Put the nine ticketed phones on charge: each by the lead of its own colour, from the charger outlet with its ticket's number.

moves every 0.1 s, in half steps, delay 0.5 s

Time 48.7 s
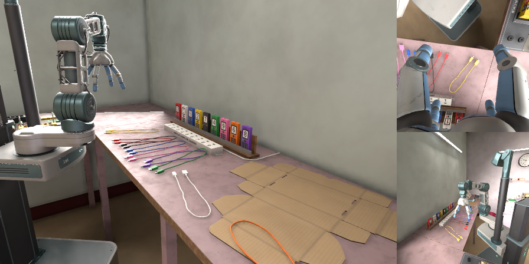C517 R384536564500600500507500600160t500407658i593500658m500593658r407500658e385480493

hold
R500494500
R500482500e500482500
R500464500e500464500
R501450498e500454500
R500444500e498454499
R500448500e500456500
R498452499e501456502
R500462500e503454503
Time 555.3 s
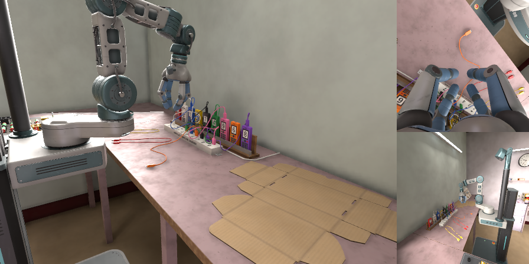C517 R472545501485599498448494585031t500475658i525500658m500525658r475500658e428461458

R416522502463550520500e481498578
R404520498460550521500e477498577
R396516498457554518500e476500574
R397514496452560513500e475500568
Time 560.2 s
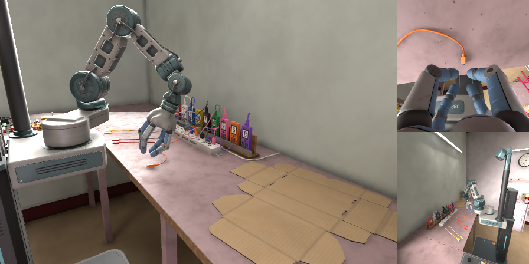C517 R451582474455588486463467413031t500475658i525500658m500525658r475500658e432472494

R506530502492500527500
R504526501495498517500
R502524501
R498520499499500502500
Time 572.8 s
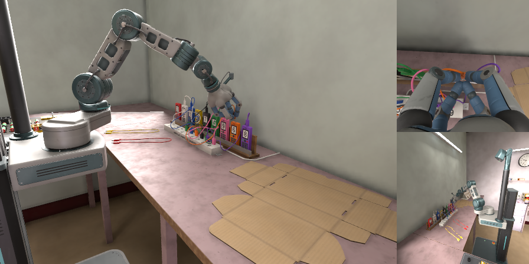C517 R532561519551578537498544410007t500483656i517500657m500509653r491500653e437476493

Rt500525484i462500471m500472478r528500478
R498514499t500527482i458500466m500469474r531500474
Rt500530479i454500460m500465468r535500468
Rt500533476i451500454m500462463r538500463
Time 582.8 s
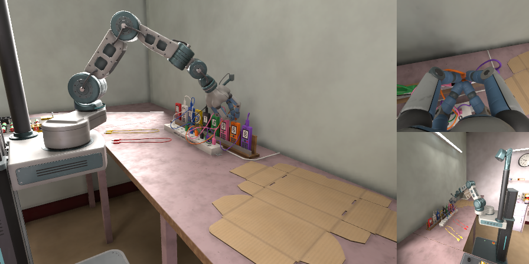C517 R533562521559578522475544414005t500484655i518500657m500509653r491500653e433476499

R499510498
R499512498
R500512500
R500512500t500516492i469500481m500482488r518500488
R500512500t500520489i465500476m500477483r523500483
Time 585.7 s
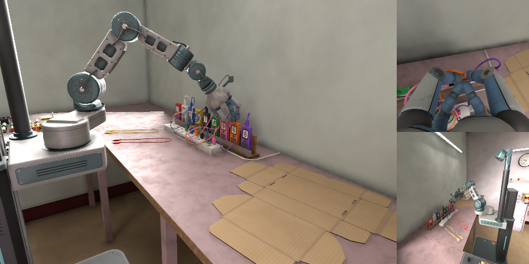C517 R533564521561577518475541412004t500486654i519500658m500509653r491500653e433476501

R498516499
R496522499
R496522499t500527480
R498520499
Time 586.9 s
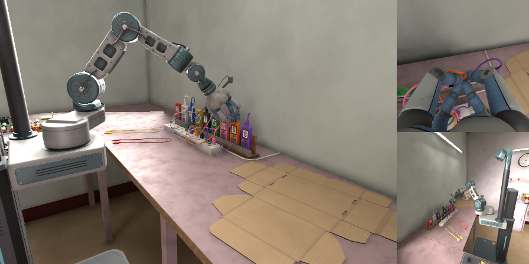C517 R534565521562576519475542412001t500488652i519500658m500508652r492500652e433477501

R498522499
R500522500
R500524500
R498524499
hold
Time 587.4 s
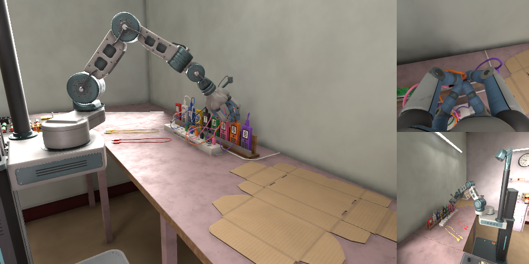C517 R533565521562576519475542412001t500488652i519500658m500508652r492500652e433477501

hold
hold
R498524501
R496524501
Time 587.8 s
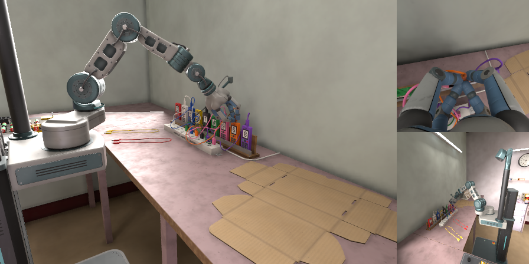C517 R534565521562576519475542412001t500488652i519500658m500508652r492500652e433477501

R494524498
R494524498
R494524498
R495524496
R495524494
R497524495
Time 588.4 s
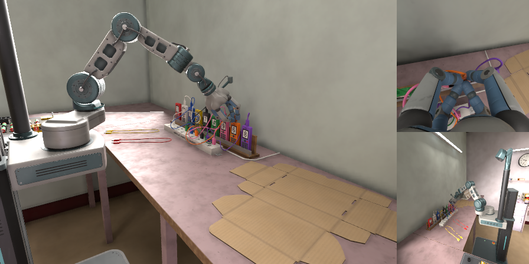C517 R533565521563576519475542412001t500488652i519500658m500508652r492500652e433477501

R499524498
R501524498
R502524499
hold
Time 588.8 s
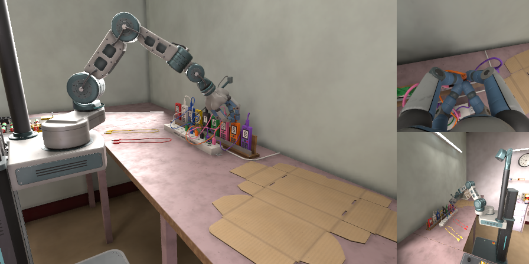C517 R533565521563576519476542413001t500488652i519500658m500508652r492500652e433477501

R500524500
R498526499
R496526499
hold
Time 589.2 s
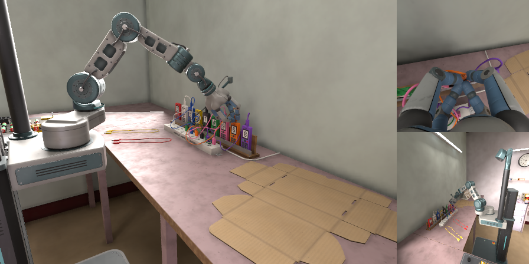C517 R534565521562576519476542412001t500488652i519500658m500508652r492500652e433477501

hold
R499516498
R499508498
R499500498
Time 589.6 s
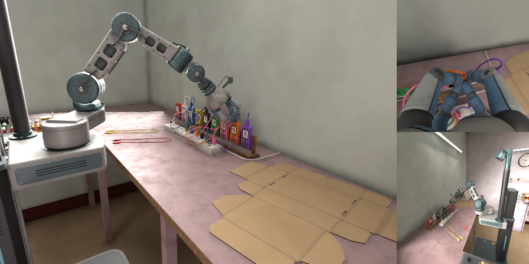C517 R534565521563576519476542413001t500488652i519500658m500508652r492500652e433477501

R499494498
R499492498
R499494498
Rt500523485i453500460m500467471r533500471
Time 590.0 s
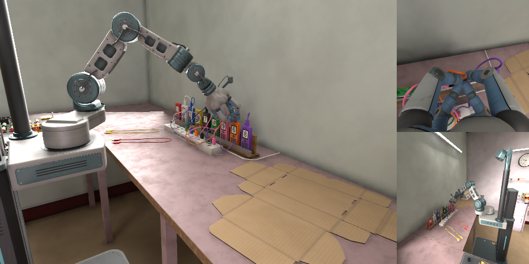C517 R534565521562576519475541412001t500488652i519500658m500508652r492500652e433477501

Rt500519489i458500468m500473478r527500478
Rt500514493i465500476m500479485r521500485
R500496500t500510495i471500482m500485490r515500490
R500494500
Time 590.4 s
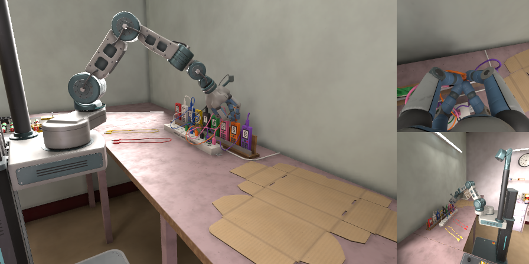C517 R533563521561577518475541412001t500488652i519500658m500508652r492500652e432476501

R500500500
R500510500
R500520500
R498522499
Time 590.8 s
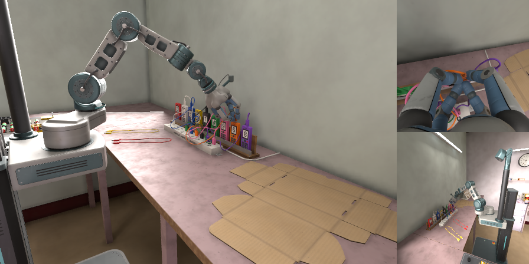C517 R533563521560578518474541412002t500488653i520500658m500509653r491500652e433476501

R496522499t500513494i468500480m500482488r518500488
R498524499t500516491i462500474m500477483r523500483
R500522500t500519488i458500469m500473478r527500478
R502522501t500522485i454500463m500469473r531500473
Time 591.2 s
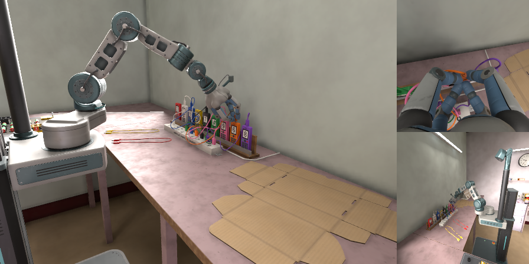C517 R533564521561577518475541412002t500487653i520500658m500509653r491500653e433476501

R500524500498500506500t500525482i451500457m500465468r535500468
Rt500527480i448500451m500462463r538500463
hold
Ri448500452m500463464
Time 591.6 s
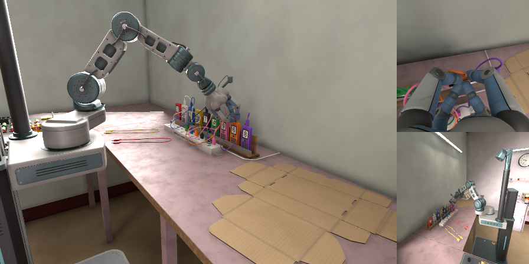C517 R533564521562576519476542412002t500488653i520500658m500509653r491500653e433476501

hold
hold
R498524499
hold
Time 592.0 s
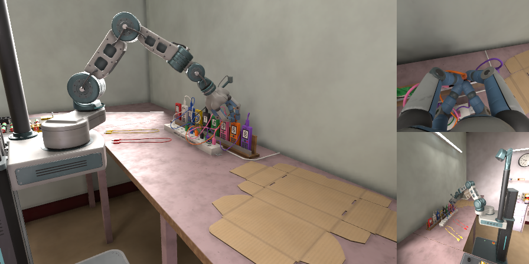C517 R533565522562576519476541412000t500489652i520500658m500508652r492500652e433476501

R496524499
R494524498
hold
R493522496
R495522494
R496522493
R497522495
R499522496
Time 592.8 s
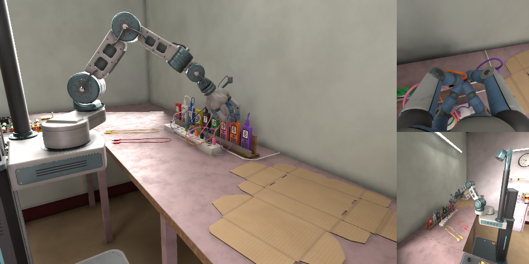C517 R533565522562576519476541412000t500489652i520500658m500508652r492500652e433476501

R501522496
R501522498
R501524498
hold
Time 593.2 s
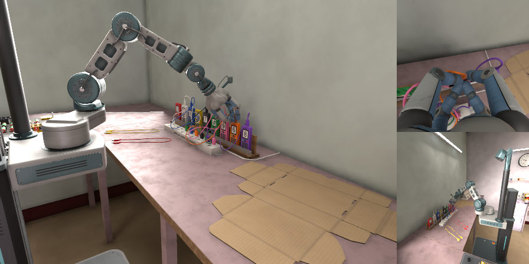C517 R533565521562576519476542412000t500489652i520500658m500508652r492500652e433476501

R499524498
R497524497
hold
R497524497
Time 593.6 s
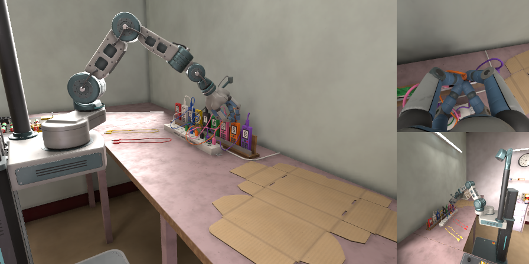C517 R534565522562576519476541412000t500489652i520500658m500508652r492500652e433476501

hold
hold
R497516497
R497508497
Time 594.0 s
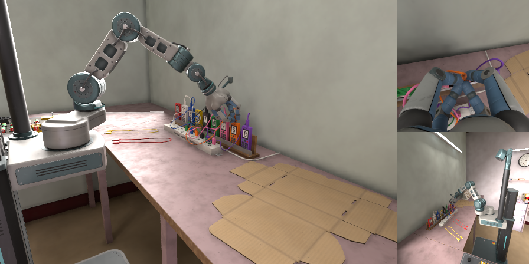C517 R534565522562576519476541412000t500489652i520500658m500508652r492500652e433477501

R499500498
R499494498
R499492498
hold
Rt500524483i450500455m500465467r536500467
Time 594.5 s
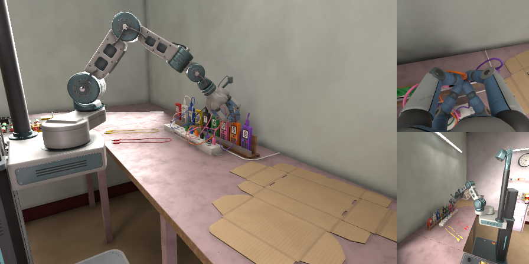C517 R533565522562576519475541412000t500489652i520500658m500508652r492500652e433476501

Rt500520487i455500464m500470475r530500475
R500500500500502500500t500515491i461500472m500476482r524500482
R499500502504510501500t500511495i468500480m500483488r518500488
R500500506508518500500t500509496i470500482m500485490r515500490
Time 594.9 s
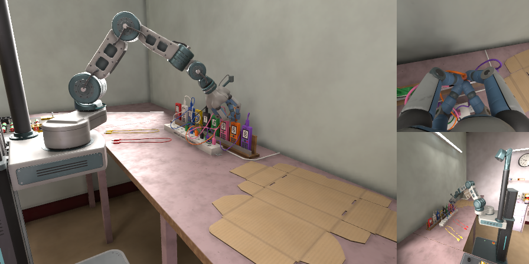C517 R533564521561578518475540412000t500489652i520500658m500508652r492500652e433476501

R502500507508522500500
R501502504506522500500
R499502502504514501500
R499500502
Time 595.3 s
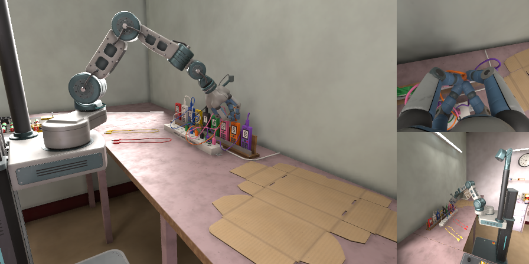C517 R533563521560578518474540412000t500489652i520500658m500508652r491500652e433476501

hold
hold
hold
hold
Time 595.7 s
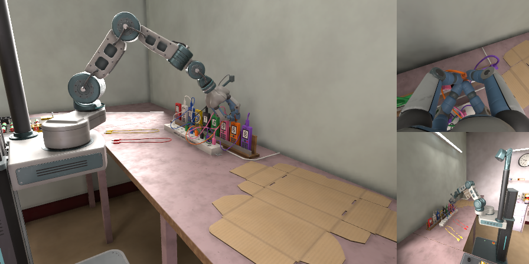C517 R534564522562577513462545419002t500488653i520500659m500509653r491500653e432476503

hold
hold
hold
hold
hold
